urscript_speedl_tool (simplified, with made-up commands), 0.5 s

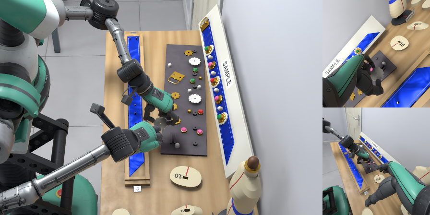R -51 1027 873, -23 91 36, 77 -6 64, 96, tips 15 -12 123, 21 106 124, 4 106 125, -13 107 122, -28 104 102. L 27 1221 1120, 0 100 0, -97 1 23, 24, tips 17 -20 107, 17 -73 108, 6 -45 64, -10 -43 57, -22 -41 51. Base. Camera 1305, 2 71 70, 100 -2 0

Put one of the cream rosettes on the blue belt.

right: speedl(in_tool([0.000, 0.000, 0.000, 0.00, 0.00, 0.00]), a=5)
right: rq_move(0)
right: set_thumb([0.000, 0.000, 0.000])
right: set_index([0.000, 0.000, 0.000])
right: set_middle([0.000, 0.000, 0.000])
right: set_ring([0.000, 0.000, 0.000])
right: set_little([0.000, 0.000, 0.000])
left: speedl(in_tool([0.009, 0.145, 0.017, 0.00, 0.00, -0.06]), a=5)
left: rq_move(231)
left: set_thumb([0.000, 0.000, 0.000])
left: set_index([0.000, 0.000, 0.000])
left: set_middle([0.000, 0.000, 0.000])
left: set_ring([0.000, 0.000, 0.000])
left: set_little([0.000, 0.000, 0.000])
set_base([0.000, 0.000, 0.000])
